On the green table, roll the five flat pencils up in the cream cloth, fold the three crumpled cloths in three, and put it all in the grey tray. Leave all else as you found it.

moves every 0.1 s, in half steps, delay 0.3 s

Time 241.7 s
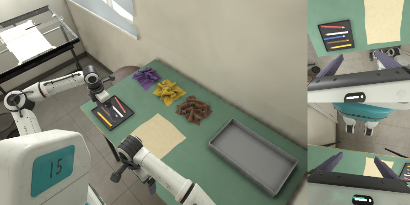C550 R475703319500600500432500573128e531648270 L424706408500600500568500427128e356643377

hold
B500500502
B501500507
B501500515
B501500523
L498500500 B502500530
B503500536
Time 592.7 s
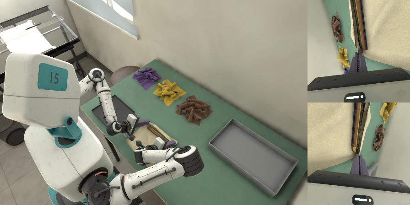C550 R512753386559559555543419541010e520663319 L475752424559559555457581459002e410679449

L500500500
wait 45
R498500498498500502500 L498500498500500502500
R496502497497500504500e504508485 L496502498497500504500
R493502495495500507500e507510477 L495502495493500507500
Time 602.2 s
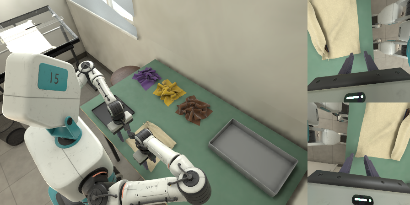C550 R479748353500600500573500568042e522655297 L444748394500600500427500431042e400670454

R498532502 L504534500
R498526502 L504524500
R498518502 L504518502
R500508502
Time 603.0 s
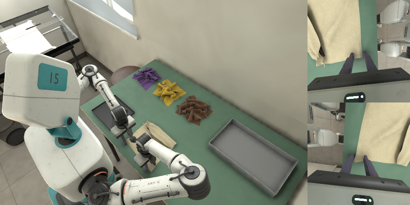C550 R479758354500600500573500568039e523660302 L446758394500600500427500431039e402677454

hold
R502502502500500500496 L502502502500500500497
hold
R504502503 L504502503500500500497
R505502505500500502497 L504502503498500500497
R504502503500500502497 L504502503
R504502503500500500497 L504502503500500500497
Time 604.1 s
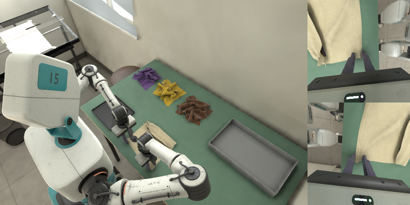C550 R480758355500600500573500568029e523661301 L447758395500600500427500431029e402677454

R504502503500500500497 L504502503
R504502503500500500497 L504502503500500500497
R505502505500500500497 L504502503
R505502505500500500497 L504502503500500500497
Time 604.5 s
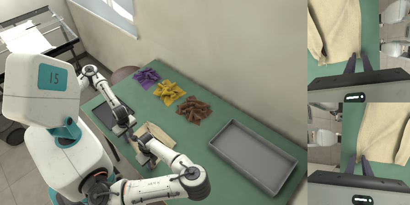C550 R481758356500600500573500568022e523661301 L447758396500600500427500431023e402677454

R507502505500500500497e497496506 L505502505
R507502507500500500497 L507502507500500500497
R507502505500500500497
R504502502500500500497 L502502504500500500497
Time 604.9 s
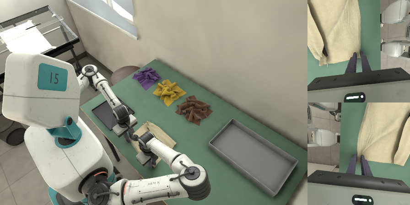C550 R481758356500600500573500568016e523661301 L448758396500600500427500431016e402677454

hold
R502502502500500500497 L500502500500500500497
hold
L500504502500500500497
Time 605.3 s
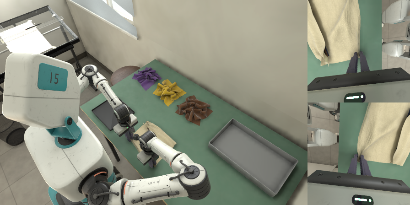C550 R482758357500600500573500568012e523660302 L449758397500600500427500432010e402677454

hold
L496506502
hold
hold
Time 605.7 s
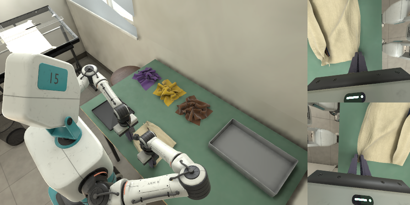C550 R482758357500600500573500568011e523660302 L449757397501600500427501432003e402677454

L496506502500500502506
hold
hold
hold
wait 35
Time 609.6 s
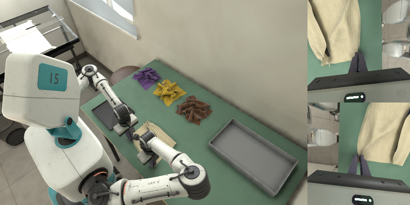C550 R482758357500600500573500568011e523660302 L449757397501600500427501432003e402677454

R502502500500500498496 L496504502500500502492
L496502502
R502500500500500500500 L498500500
L498498500
R500496500500500500492 L498494500
R500490502 L500490500
R502486502 L502488502
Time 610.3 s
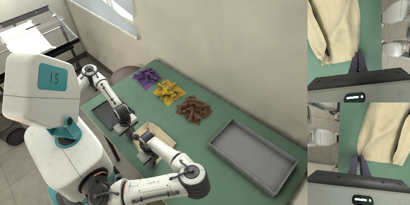C550 R482758357500600500573500569010e523660302 L449757397501600500427500432002e402676454

R502484502 L502486502
R502482504 L502484502
R502484504 L502486502
R502488502 L502490502
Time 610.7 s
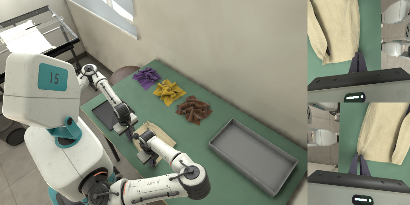C550 R482756357500600500573500568009e523659301 L449755397500600500427500432002e402675454

R500492502 L502494502
R500496500
hold
R500500500
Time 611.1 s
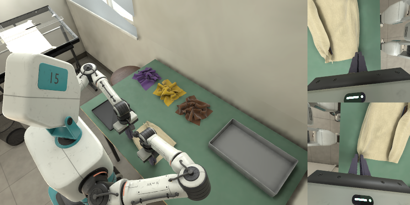C550 R483753358500600500573500568009e522658300 L450752397500600500427500432002e402674454

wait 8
R502492502 L502492500
R502484502 L502484502
R504478503 L502478504e496480500
R505476505 L505476505
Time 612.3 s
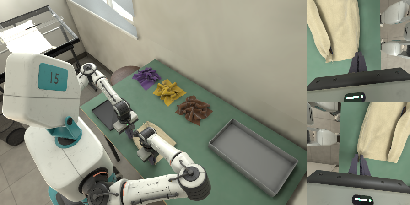C550 R483752358500600500573500569009e522657300 L450752397500600500427500432002e402674454

R507474507 L507476505
R509472509 L507474507
R511470511e494482497 L507472509
R514468512 L512470513
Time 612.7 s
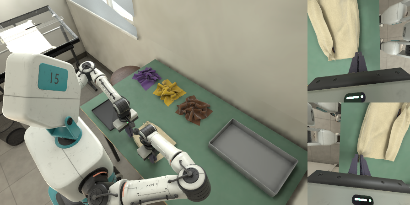C550 R484747359500600500573500569009e522656299 L450748398500600500427500432002e401670454

R514470514 L514468514
R516470518 L516470516
R520470520 L518470518
R523470523 L520472520
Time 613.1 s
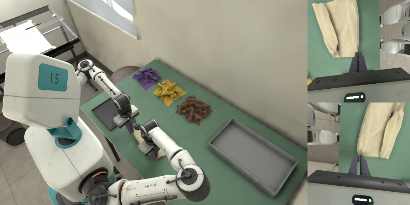C550 R486741361500600500573500569009e521652298 L452741400500600500427500432002e400668454

R525472525 L523474523
R527472527 L527476525
R530476529 L529478527
R532480530 L530482529
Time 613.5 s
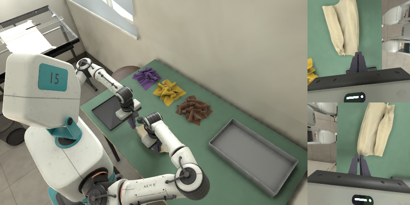C550 R490734366500600500573500568009e520651299 L456735404500600500427500432002e400665454

R534484532 L532486532
R536488534e497494523 L532488532e507492495
R536492534 L534492532e507494495
R537496536 L536498534e513500492
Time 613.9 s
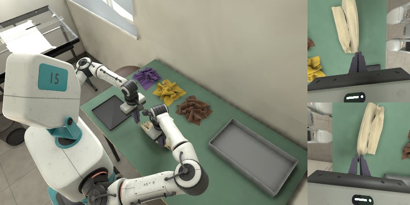C550 R497728372500600500573500568009e519650301 L463730410500600500427500432002e401664453

R537502536 L534504534
R537506536 L534508534
R536512534 L534512532
R534518534 L532516530
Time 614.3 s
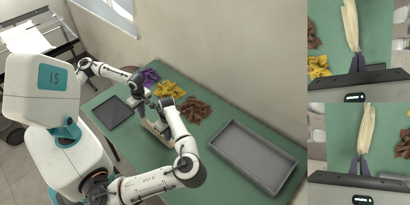C550 R505727380500600500573500569009e519650307 L470728417500600500427500432002e403663451

R532522532 L530520529
R532524530 L530524529
R529528527 L527528525
R525532523 L523530521
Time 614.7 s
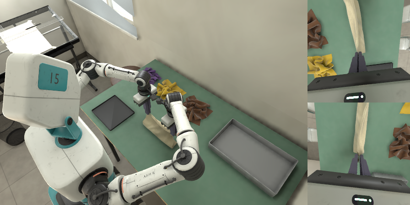C550 R512728387500600500573501569009e519653314 L477730424500600500427500432002e407666450

R521534522 L520532520
R518536518 L516534518
R516536516 L514534514e509512495
R514536512 L512534513e509510495
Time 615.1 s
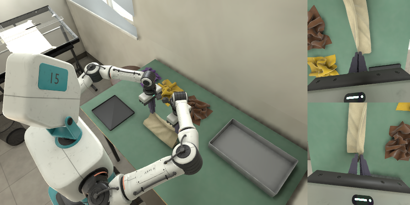C550 R519735394500600500573500569009e519657320 L484736430500600500427500432002e411670448

R509536509 L511534509
R507536509 L507534507
R507534507 L505530505
R504530503e499510508 L502528504
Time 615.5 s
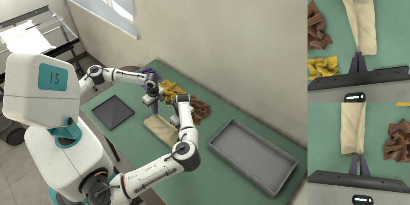C550 R523743397500600500573500568009e518662324 L487744434500600500427500432002e413673447

R500528502e499506506 L502526502
R500526500 L500526500
R498522500 L498522500
R498518498 L498518498
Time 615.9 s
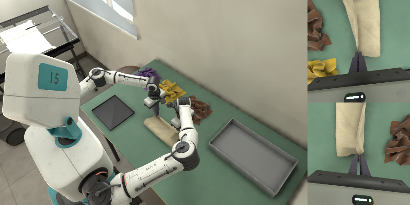C550 R524751399500600500573500568009e518665326 L488751435500600500427500432002e414677446

R498512498 L498510498
R500504500
hold
hold
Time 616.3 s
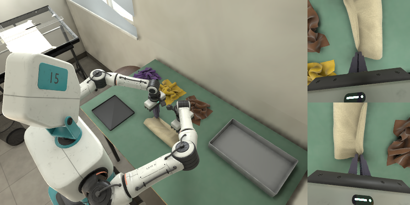C550 R524756399500600500573500569009e518667327 L488755435501600500427500432002e414679446

R500500500500500500510 L500502502500500500514
R500500500500500500509
hold
hold
hold
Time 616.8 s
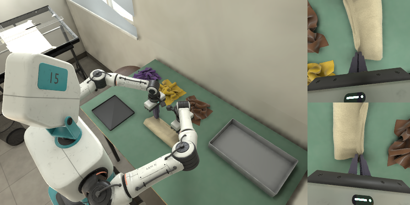C550 R524756399500600500573500569009e518668327 L488756435500600500427500432002e414679446

hold
hold
hold
hold
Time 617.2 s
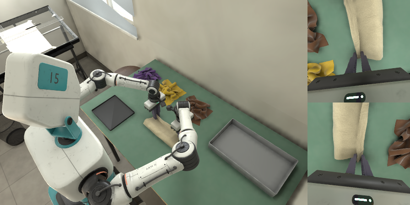C550 R524756399500600500573500569018e519668327 L488756435500600500427500432016e414680446

R502500504 L502498502
R507500505 L505500505
R509500507 L509500509
R511500511500500500503 L511500511500500500503
R512500513 L514500512
R512500513 L514500512
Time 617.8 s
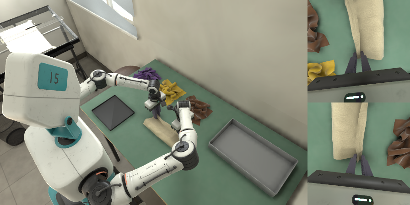C550 R525756399500600500573500569018e518668327 L489756436500600500427500432016e414680446

R514500514 L514500512
R516500514 L514498514
R518498516 L514498514
R518496516 L516496514
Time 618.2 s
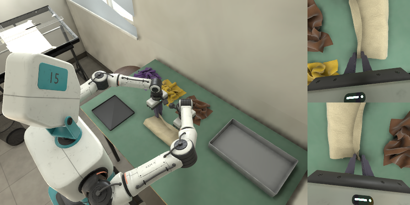C550 R527756402500600500573500569021e517669330 L491756438500600500427500432019e417680444

R514496512 L514496514
R509494509500500500506 L509492511500500500506
R505480505 L503480510
R498466502500500500514 L497466512500500500511
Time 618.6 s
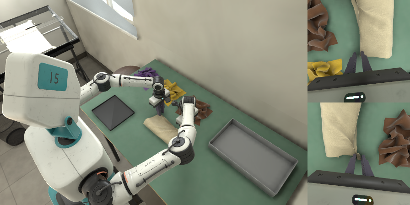C550 R531756406500600500573500569021e516671334 L495756442500600500427500432019e419681441

R494456501 L492458515
R490456501500500498508 L486456516502500500510e484472514
R484468498 L480464515e476472519
R475478497500500500509 L469472514
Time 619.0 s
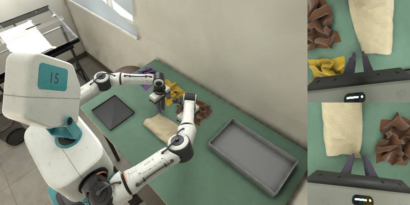C550 R532750406500600500573500569035e515670335 L495750444500600500427500432030e420679441

R464484498 L459476511
R454484499500500500509 L449476508498500500504
R443486499 L440476505
R437488497500500502509 L434480504
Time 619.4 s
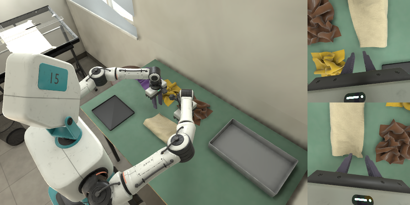C550 R527744406500600500573500569052e515665333 L489743447500600501427501432033e415674445

R433490496e494476501 L430482502
R431490496500500500508e492476503 L430482502
R433490496 L432484500
R437492497500500502505 L436488500500500502503
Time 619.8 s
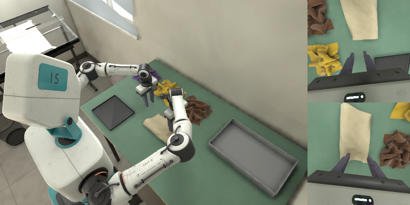C550 R514741406500600500573500568070e515661332 L476738449501600500427501432037e402671453

R445494496498500502500 L443488499
R455496497 L453490498e457490509
R468498498 L466494498
R478498499 L478498499
